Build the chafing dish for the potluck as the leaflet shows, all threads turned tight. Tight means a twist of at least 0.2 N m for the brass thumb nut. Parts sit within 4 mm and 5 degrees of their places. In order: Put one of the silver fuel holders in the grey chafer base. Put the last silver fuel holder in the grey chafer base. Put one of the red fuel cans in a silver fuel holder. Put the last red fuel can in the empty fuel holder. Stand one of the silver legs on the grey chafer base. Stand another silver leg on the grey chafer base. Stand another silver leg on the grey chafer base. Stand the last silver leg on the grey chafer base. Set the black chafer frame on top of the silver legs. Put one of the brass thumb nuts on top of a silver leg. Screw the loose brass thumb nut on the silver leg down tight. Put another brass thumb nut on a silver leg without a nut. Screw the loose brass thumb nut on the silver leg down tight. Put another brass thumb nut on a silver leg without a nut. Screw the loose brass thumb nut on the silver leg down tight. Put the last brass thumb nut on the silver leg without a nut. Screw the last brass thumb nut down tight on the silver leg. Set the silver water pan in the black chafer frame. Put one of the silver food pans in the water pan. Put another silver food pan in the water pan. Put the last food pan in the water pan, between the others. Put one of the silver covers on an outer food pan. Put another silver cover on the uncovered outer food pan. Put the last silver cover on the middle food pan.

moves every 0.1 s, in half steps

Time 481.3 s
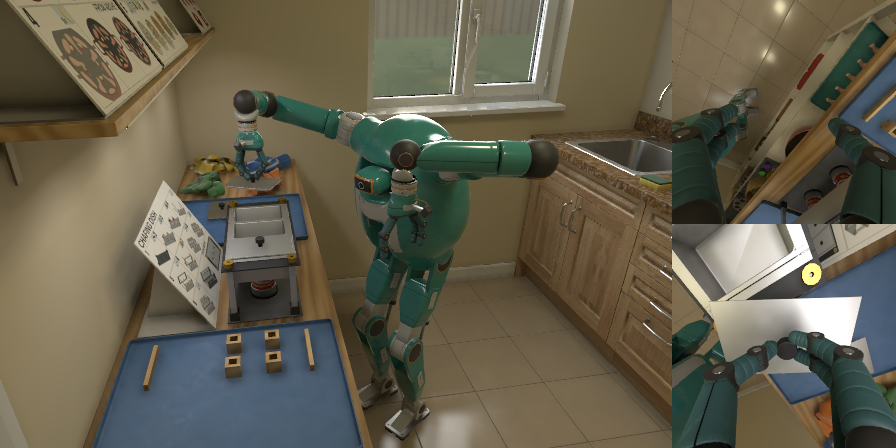C526 R430631615501600501403501523012t500486645i512513645m488517646e433589687 L537641515499600500422499437100t500559645i512442647m488442647e612585514

R521498403498454501500
R519502412500460500500
R516508428498466501500
R512522446498474501500
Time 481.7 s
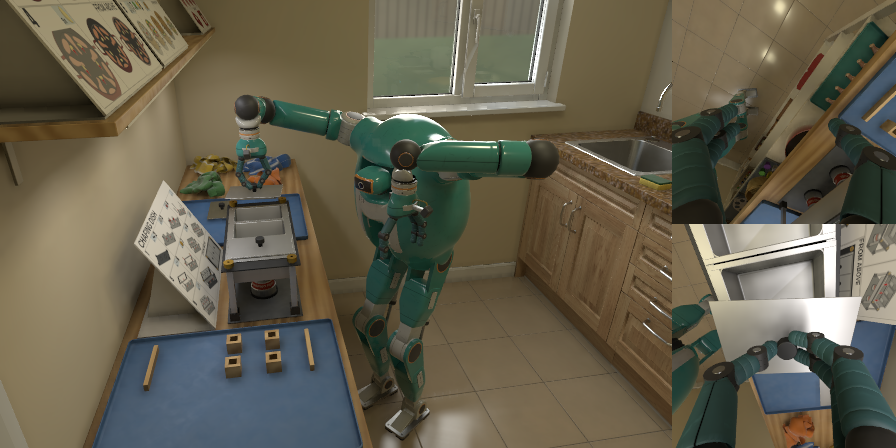C526 R434631595500600501400500492012t500486645i512513645m488517646e433590668 L537641515499600500422499437100t500559645i512442647m488442647e612585514

R507530468498484501500
R503530485
R501522494499498498500
hold
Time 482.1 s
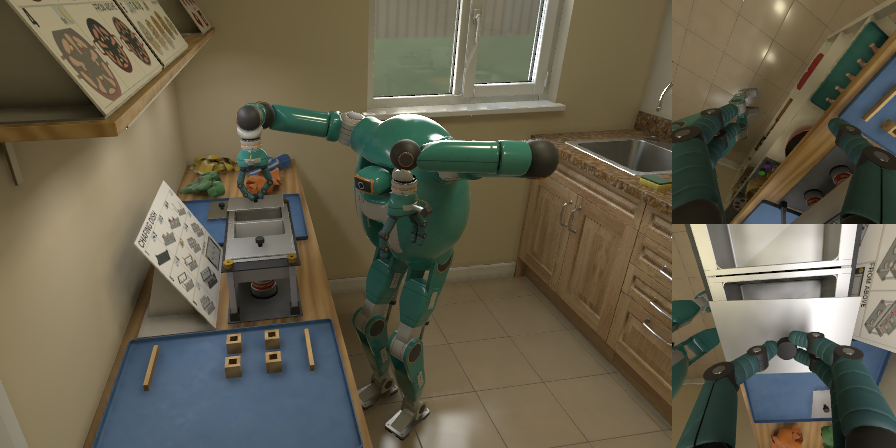C526 R435637591500600500401500484012t500486645i512513645m488517646e433593664 L537641516499600500422499437100t500559645i512442647m488442647e612585514

hold
hold
hold
R502500499
R502502496
